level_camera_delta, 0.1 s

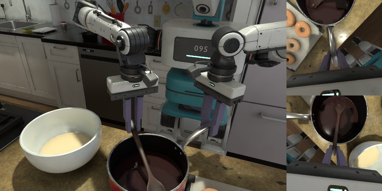R -28 384 492, -2 100 2, -93 -1 -37, 17. L 199 385 488, 0 100 0, -50 0 87, 26. Camera 496, 0 49 87, 100 -1 0

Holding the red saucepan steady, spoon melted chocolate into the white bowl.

R496502511483500493483 L500500500500500500474
